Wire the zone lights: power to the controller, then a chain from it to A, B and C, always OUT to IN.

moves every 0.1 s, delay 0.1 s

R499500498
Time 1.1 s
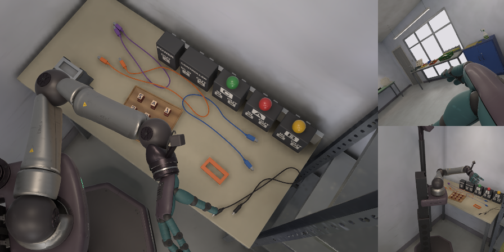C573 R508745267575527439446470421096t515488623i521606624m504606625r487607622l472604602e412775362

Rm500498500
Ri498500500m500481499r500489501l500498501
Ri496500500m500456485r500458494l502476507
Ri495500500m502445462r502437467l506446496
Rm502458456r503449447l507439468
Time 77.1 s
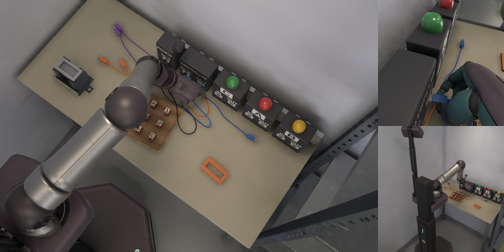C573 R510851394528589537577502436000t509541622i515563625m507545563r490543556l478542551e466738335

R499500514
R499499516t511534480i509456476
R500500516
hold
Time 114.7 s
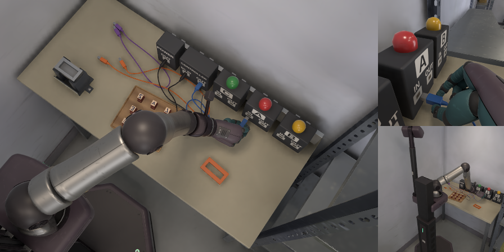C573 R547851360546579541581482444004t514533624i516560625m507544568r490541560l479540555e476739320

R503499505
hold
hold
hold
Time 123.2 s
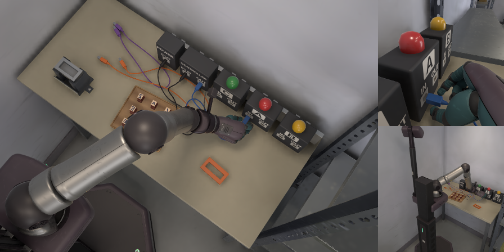C573 R549852362546579541581482444011t515529624i515566625m506544570r490541563l479538558e477740321

Rt500506500i500495500m500500504r500499503l500501502
Rt500505500l500501501
Rt500505500i500495500
Rt500505500i500495500
Rt500502499i500498499
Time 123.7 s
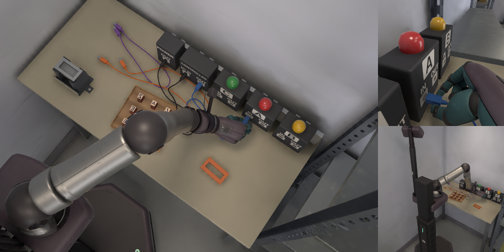C573 R549852362546579541581482444005t515533625i515562626m506544574r490540566l479539560e477740321

Rt501506498i501494498m500500498r500500498l500500499
Rt502510496i502490496m500500497r500500497l501500497
Rt502512496i502489496
Rt501511497m500500497r500500497l501501497
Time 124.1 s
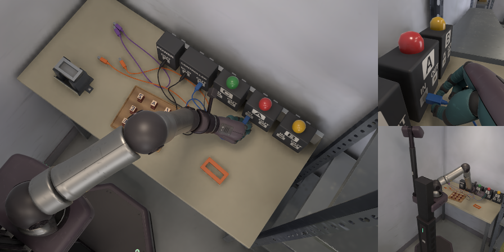C573 R549852362546579541581482444003t515534624i516560625m506544573r490540565l479539559e477740321

Rm500500497r500500497l501500497
Rm500500497r500500497l500500498
Rm500500497r500500497l500500498
hold
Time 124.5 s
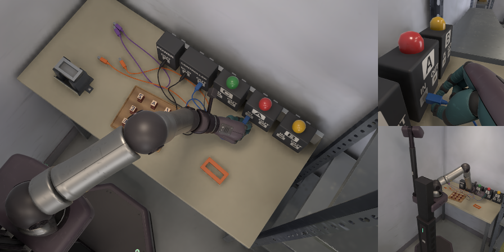C573 R549852362546579541581482444003t515534624i516560625m507544569r490540561l479539555e477740321

Rm500500497r500501497l500501498
hold
Rm500500497l500501498
Rm500500497r499501499
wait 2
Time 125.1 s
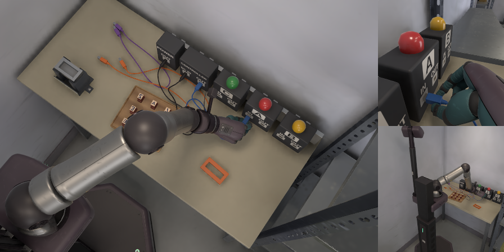C573 R549852362546579541581482444003t515535624i516560625m507544564r490541557l478541552e477740321

R498499501t502521492i503480492m500500501r500502500
R498499502t505534483i507467483r500501500
R498499505t506540477i509461477m500501500
R498499507r500501499l500501500
R499499508t506538478i509461476
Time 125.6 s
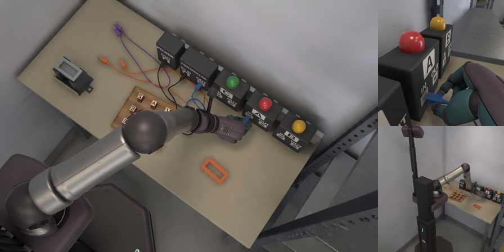C573 R549852362546579541581482444000t515537623i516560625m507544564r490542557l478541552e477740321

R499499509t506537479i509460475m500500499
Ri509459475
hold
hold
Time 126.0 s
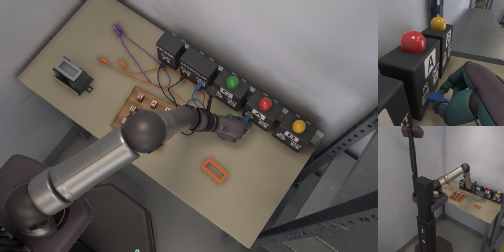C573 R548852363546579541580482443000t514538623i515562625m507545563r490543556l478542551e477741322

R500499508
R501499510
R501500513t507535480r500500499l500500499
R501500515
R501500517t507536479i509458476
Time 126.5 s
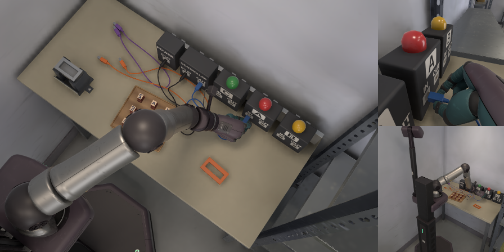C573 R548852363546579540580482443000t513539622i515562625m507545563r490543556l478542551e477741323

R501499517
R501499515
Rt509532481i510455475
hold
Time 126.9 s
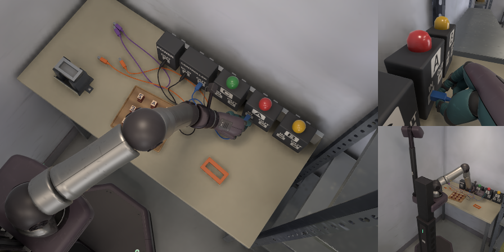C573 R549852366546579540580482443000t511543621i515566626m507545563r490543556l478542550e476742324

hold
R500499506
R501499503
R501499500
R501499497
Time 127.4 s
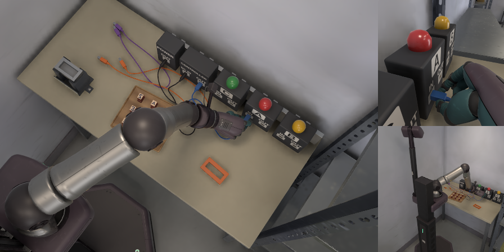C573 R549852365546579540580482443000t511543621i515566626m507545563r490543556l478542550e476742324

R501499497
R500498497
R501498499
R502498501t505525487i507464484
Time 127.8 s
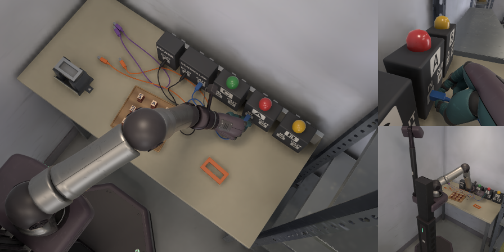C573 R549852365546579541581482444000t513542621i515566626m507545563r490543556l478542550e477741323

Rt502509497i502487497
Rt500499500i500501500
Rt500498499i500505500
Rt501497499i500506500
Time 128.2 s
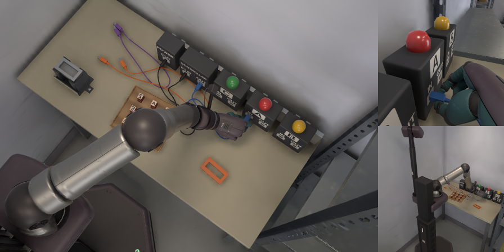C573 R549852365546579541581483444000t512540622i515565626m507545563r490543556l478542550e477741323

Rt502489501i500506500m500499505r500498504l501498504
Rt503487502i500501500m500499506r500499504l500499503
Rt502491502i500497499m500500506r500498507l501498506
Ri500496500m499500506l500499503
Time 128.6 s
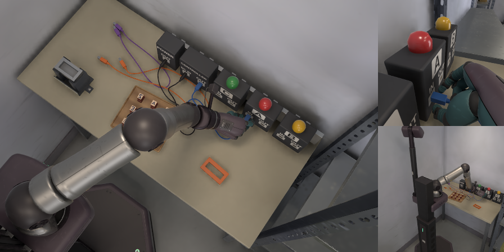C573 R549852365546579541581482444013t513530623i515572626m507544567r490541559l478540553e477741323

Ri500497500m499500502r500500504l500500502
Rm500500502r500500502l500500502
Rm500500502r500500502
R499499499
R498497497m500500502r500500502l501500502
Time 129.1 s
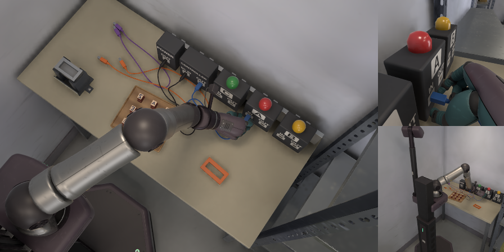C573 R549852365546579541581482444014t514527624i515568626m506544572r490541565l478539558e477741323

R496494495m500500502
R493487491
R489480488
R481476487500497500500
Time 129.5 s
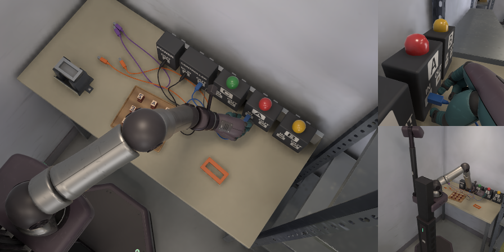C573 R548850364546579541581482444014t514527624i515568626m506543574r490541566l479539559e476740322

R473476491500493500500
R462481500500487501500
R454488510500482502500
R446496520500477503500e495484489
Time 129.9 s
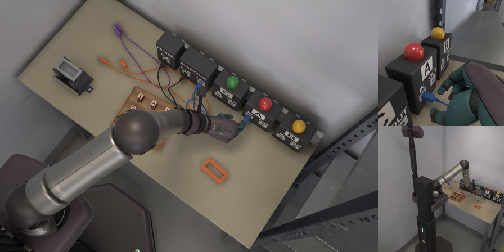C573 R539843362542579545586483451014t514527624i515568626m506543574r490541566l479539559e473730318

R441501526500474503500
R439504529501472503500
R438505531501472503500
R438505532500472503500
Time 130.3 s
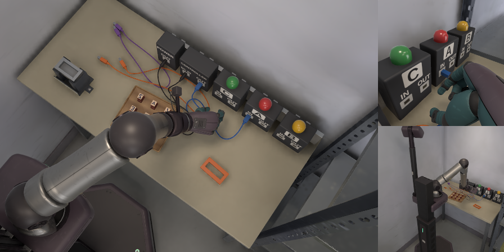C573 R520843370525580555596485477014t514527624i515568626m506543574r490541566l479539559e472726316

R437505533500471503500
R437505532499471503500
R438505532499471503500
R438505532499471503500
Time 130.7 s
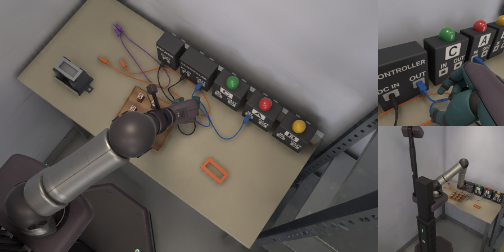C573 R499845381504581559599488509014t514527624i515568626m506543574r490541566l479539559e472726316

R438505533499471503500
R438505533499472503500
R438505534499472503500
R438505534498471502500
